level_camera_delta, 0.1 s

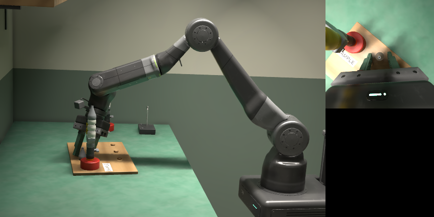R -232 535 1691, -24 90 -36, -84 -1 54, 44. Camera 1444, 1 21 98, 100 -5 0

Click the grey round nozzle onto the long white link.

R500500500500500500460
